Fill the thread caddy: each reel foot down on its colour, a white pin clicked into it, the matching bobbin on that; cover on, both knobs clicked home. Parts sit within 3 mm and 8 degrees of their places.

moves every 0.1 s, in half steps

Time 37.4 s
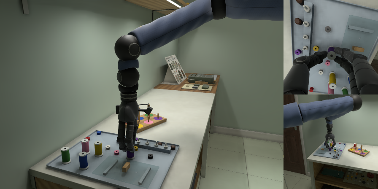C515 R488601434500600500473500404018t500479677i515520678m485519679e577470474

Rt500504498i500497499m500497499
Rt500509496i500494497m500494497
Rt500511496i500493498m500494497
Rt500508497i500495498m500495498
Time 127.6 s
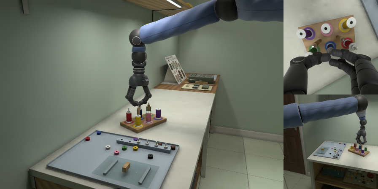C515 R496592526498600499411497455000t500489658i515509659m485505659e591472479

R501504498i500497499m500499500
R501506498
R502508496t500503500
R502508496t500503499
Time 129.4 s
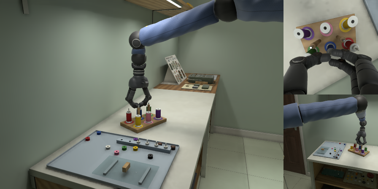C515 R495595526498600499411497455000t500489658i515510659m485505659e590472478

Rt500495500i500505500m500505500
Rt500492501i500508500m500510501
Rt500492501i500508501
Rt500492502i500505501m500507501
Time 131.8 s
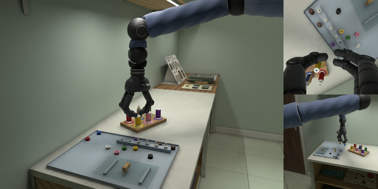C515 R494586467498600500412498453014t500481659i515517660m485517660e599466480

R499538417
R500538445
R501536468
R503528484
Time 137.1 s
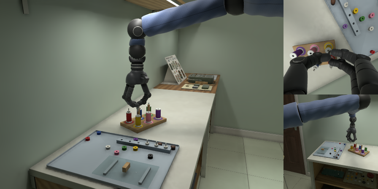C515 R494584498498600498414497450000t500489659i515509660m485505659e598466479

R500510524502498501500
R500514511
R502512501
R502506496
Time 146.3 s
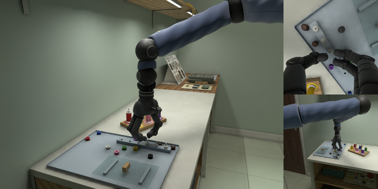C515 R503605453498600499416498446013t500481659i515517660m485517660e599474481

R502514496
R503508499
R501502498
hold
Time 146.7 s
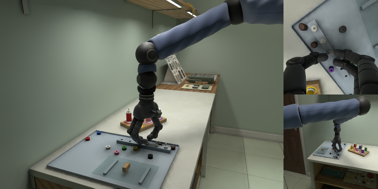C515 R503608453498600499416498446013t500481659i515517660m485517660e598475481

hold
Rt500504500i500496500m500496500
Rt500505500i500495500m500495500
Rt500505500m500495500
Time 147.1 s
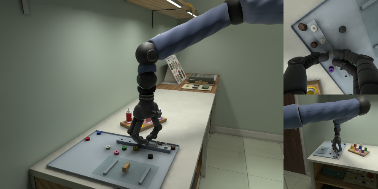C515 R503608453498600499416498446007t500484659i515514660m485514660e598475481

Rt500504500i500495500m500495500
Rt500504500i500495500m500495500
Rt500504500i500495500m500495500
Rt500504500
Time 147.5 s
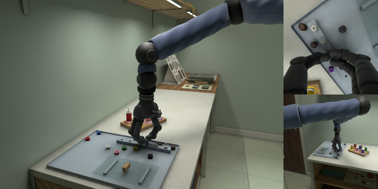C515 R503608453498600499416498446000t500488659i515509660m485508660e598475481

Rt500500499i500499499m500500499
Rt500502497i500498498m500500499
Rm500500499
Rt500504497i500497498m500498499
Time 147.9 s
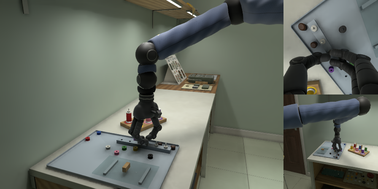C515 R503608453498600499416498446000t500488658i515509660m485507659e598475481

R501494498t500504498i500497499
R501488498
R502480496t500503499
R502474496t500502499i500498499m500501500
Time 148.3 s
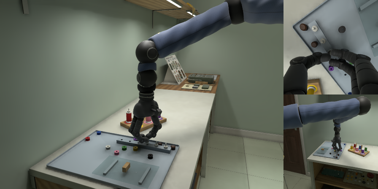C515 R503606453498600499416497446000t500489659i515509660m485506659e599474481

R503470499m500501501
R500466509
R502464521t500501499
R504460541e521484503
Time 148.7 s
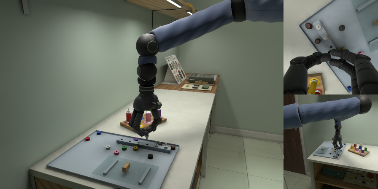C515 R503599456498600499416497446000t500489658i515509660m485507659e602472481

R507456560e527482503
R505452579500498500500e527488503
R506452590e527492503
R507452604e523490502
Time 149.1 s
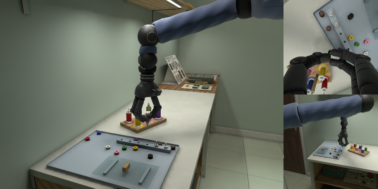C515 R504590473497600498416497446000t500489658i515509660m485507659e608469482

R508454606e515490500
R508458606501498498500e509492500
R506458605e503490499
R508464606503498499500e496492498
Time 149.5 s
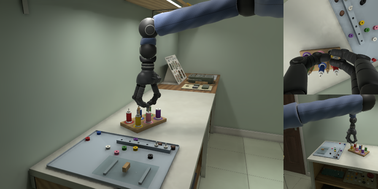C515 R506582496498600497417496445000t500489658i515509660m485507659e611467482

R507466608t500502499i500497499m500499500e488490497
R508472611t500503499
R508478611503498499500m500499499
R508488606
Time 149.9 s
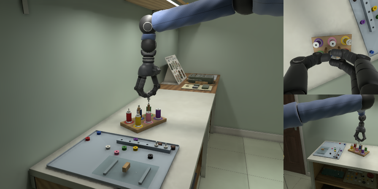C515 R508578517498600497417496444000t500489659i515509660m485506659e609465481

R506498601t500503498i500496498e455506493
R505514583e450512494
R504526565503498499500e453516492
R505536539i500495498m500499500
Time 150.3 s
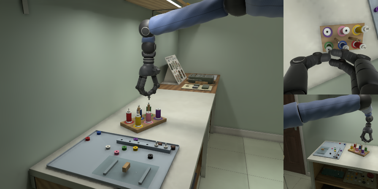C515 R509581535498600497418497443000t500489659i515509660m485506659e601466480

R501536518
R503530503
R503518499t500502499i500496498m500501501
R502510496i500497498
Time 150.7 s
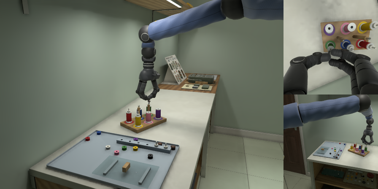C515 R509588538498600498418497443000t500489659i515509661m485505659e598470480

R502504496
R502500496502500501500
hold
hold
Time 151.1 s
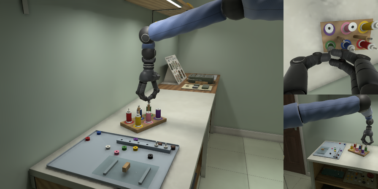C515 R509588538498600499418498443000t500489659i515509660m485506659e599470480

hold
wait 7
R501500498
R499504497
R499506497
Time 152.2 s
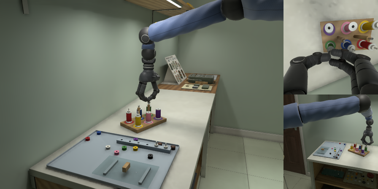C515 R509590538498600499418498443000t500489659i515509660m485506659e598471480

R499504497
R502504496
R502504496
R503506497
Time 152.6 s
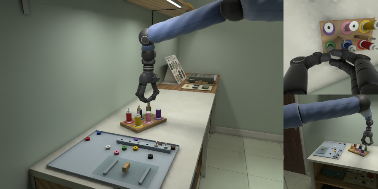C515 R509591538498600499418498443000t500489659i515509660m485506659e598471480

R502506496
hold
hold
Ri500496498
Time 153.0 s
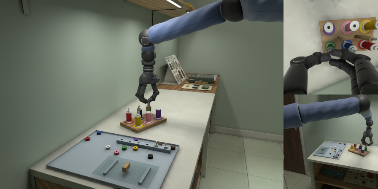C515 R509592538498600499418498443000t500489659i515509660m485506659e598472480

Rm500500499
Rt500503498m500499499
Ri500495498
R501500498
R501502498
R502504496
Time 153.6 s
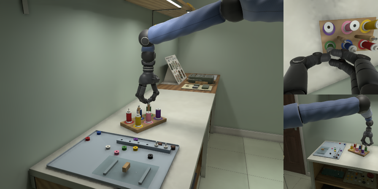C515 R508592538498600499418498443000t500489658i515509660m485505659e597472480

R502506496
R502508496
R502506496e491522500
R502508496e493528501
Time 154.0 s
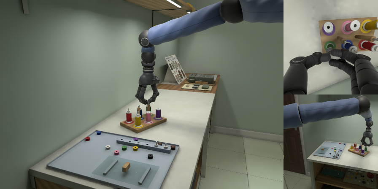C515 R508593538498600499418498443000t500489658i515509660m485505659e597473480

R503512499
R501512498
R502510496
R502504496
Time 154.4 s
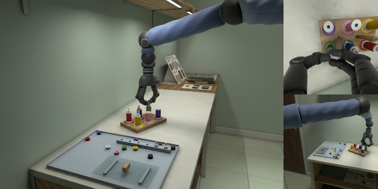C515 R508595538498600498418498443000t500489658i515509660m485505659e597475480

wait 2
R502500496
R502496496t500503500i500496499
Rt500501500i500499500
R502496496t500499500i500501500m500501500
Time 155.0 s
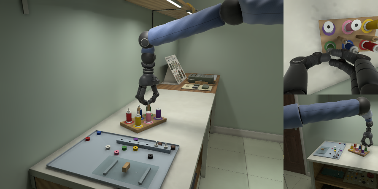C515 R508594538498600498418498443000t500489658i515509660m485505659e597475481

Rt500497500i500502500m500503500
Rt500496500i500504500m500504500
Rt500495500i500505500m500505500
Rt500492501i500508500m500509501
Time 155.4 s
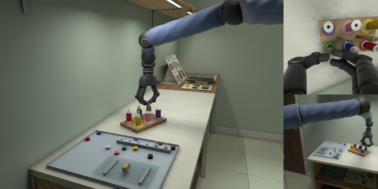C515 R508595538498600499418498443004t500485658i515513660m485509659e598475481

Rt500492501i500507500
Rt500493501i500504500m500506501
hold
Rt500499501i500499501
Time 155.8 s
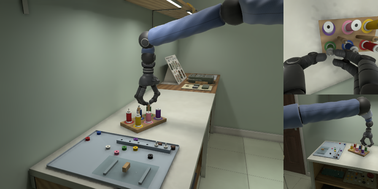C515 R508595538498600499418498443017t500477659i515518660m485516660e598475481

Rt500503500
Rt500504500i500499500
hold
Rt500502500
R502494496
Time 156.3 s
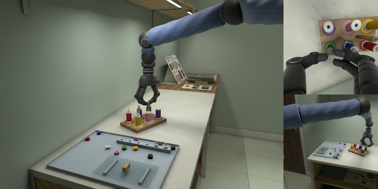C515 R508595538498600499418498443013t500481659i515517660m485517660e598475481

R502482496
R502466496
R502450490500494500500
R502442477500486500500
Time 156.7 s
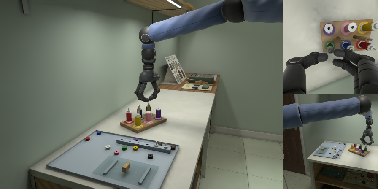C515 R509589538498600499419497442013t500481659i515517660m485517660e600473481

R504446451500478500500
R505454428500474500500
R506466407498470499500e530482502
R504478391498468499500e530486502
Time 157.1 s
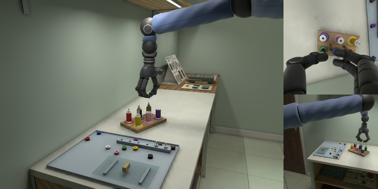C515 R509579522498600499433497426013t500481659i515517660m485517660e608468481

R506490382498466499500e525492502
R506498382498468499500
R505504380498468499500
R507510381498468499500
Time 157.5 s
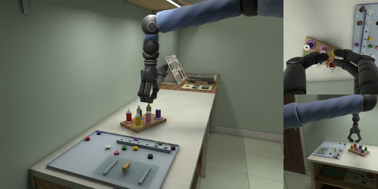C515 R510580498498600499452498412013t500481659i515517660m485517660e615467482

R506514382496470498500e502504501
R507518381496470498500e496502500
R506520382498470499500e489506500
R507524385498468499500e489504500
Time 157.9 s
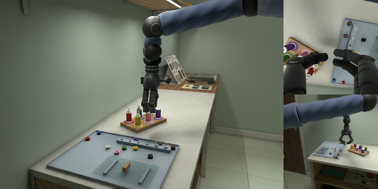C515 R511584474499600499472499404013t500481659i515517660m485517660e615467482

R506528387497468501500e481506498
R505528393497470501500
R505530404498472499500
R503528423498474499500
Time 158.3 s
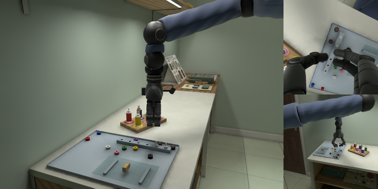C515 R512590453500600498493498400013t500481659i515517660m485517660e610468482

R503528443497476501500
R503524462497480501500
R504520482
R501516492498496499500e491506500
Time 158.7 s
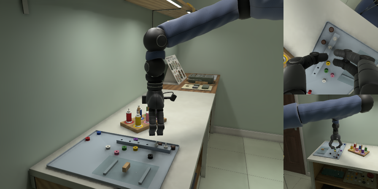C515 R512596447500600497505497400013t500481659i515517660m485517660e607470481

R500508496e496502500
R499502497e500498500
R501500498e502504501
hold
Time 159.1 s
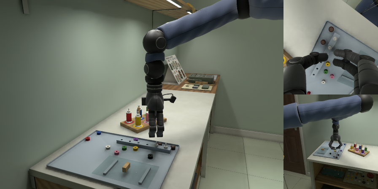C515 R512597447500600497505497400013t500481659i515517660m485517660e606469481

hold
hold
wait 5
R501508498
R503522499
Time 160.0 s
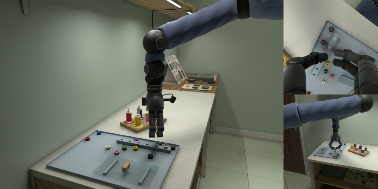C515 R512598447500600497505497400013t500481659i515517660m485517660e605470481

R503534499
R502536496
R502530496
R502522496e501524503
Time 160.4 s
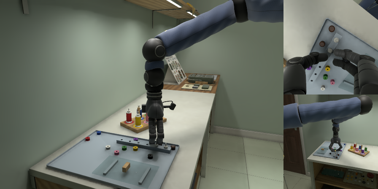C515 R512605447501600497505497400013t500481659i515517660m485517660e603473481

R502514496e503528503
R501508498e505526502
R501502498
hold
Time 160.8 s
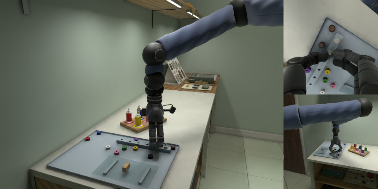C515 R512609447500600497505497400013t500481659i515517660m485517660e604477482

hold
Rt500504500i500496500m500496500
Rt500505500i500495500
Rm500495500
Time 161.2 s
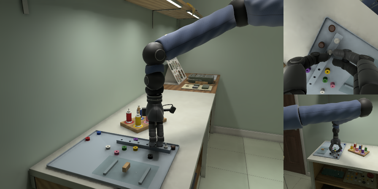C515 R512608447500600497505497400007t500484659i515514660m485514660e604477482

Rt500504500i500495500m500495500
Rt500504500i500495500m500495500
Rt500504500i500495500m500495500
Rt500504500
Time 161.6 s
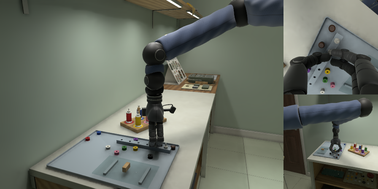C515 R512608447500600497505497400000t500489659i515509660m485509660e604477482

Rt500500499i500499499m500500499
Rt500501497i500498498m500500499
Rt500500498i500499499m500501500
Rt500502499i500498499m500499500
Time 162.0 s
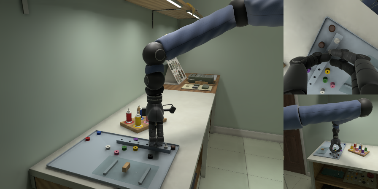C515 R512608447500600497505497400000t500489658i515509660m485508659e604477482

Ri500498500
R501488498
R501480498
R502474496
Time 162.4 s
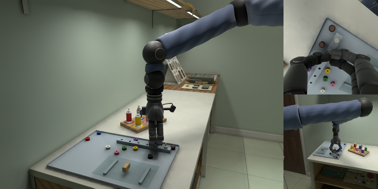C515 R512606447500600497505497400000t500489658i515508660m485507659e605477482

R501472498
R499468506500498500500
R499466517500494500500
R498462539500490500500
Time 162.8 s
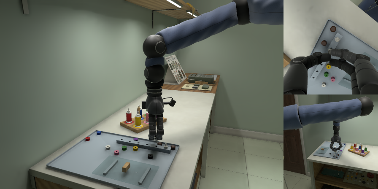C515 R512601449500600497507497400000t500489658i515508660m485507659e607475482

R496460559500488500500
R494460578503488499500e515484500
R492460593503486499500e513480499
R489460600500486500500
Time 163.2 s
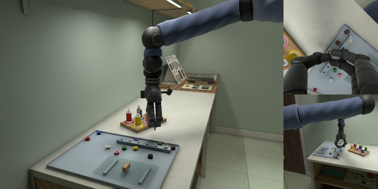C515 R510593464500600497516497401000t500489658i515508660m485507659e611471482

R491462605500486500500t500502499i500497498
R493466606503484499500m500499500
R490468607503484499500t500503499e488486497
R491472601503486499500e480484496
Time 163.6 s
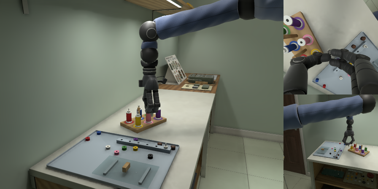C515 R508586487501600496527496404000t500490658i515508660m485506659e612469482

R490478596503486499500
R493486586503486499500i500496498
R494492569504488502500m500499499
R496502549504490502500
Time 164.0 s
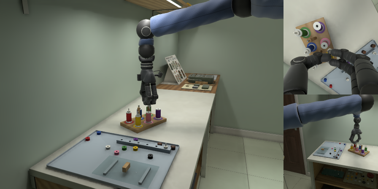C515 R507584504501600496536496407000t500490658i515508660m485506659e607468481

R500510530502492501500
R499514513m500499500
R500512500t500501500i500497499m500500501
R502508496i500498499m500501501
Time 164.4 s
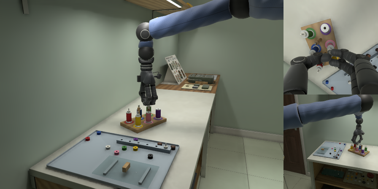C515 R506586510501600496540496408000t500490658i515508660m485506659e605469481

hold
R501500498502500501500t500501499
hold
hold
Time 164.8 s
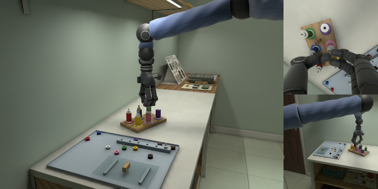C515 R506588510501600497540497408000t500490659i515508660m485506659e606469481

R502496496
hold
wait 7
R501500494
R499504493
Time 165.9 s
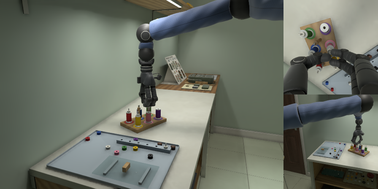C515 R506588510501600497540497408000t500490659i515508660m485506659e606470481

R500504491
R499504493
R501504494
R502504496
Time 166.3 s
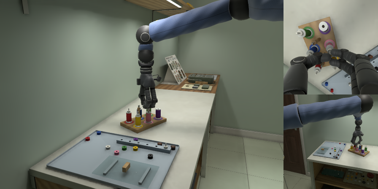C515 R506590509501600497540497408000t500490659i515508660m485506659e605470481

R502504496
R501506498
R501506498
R502504496
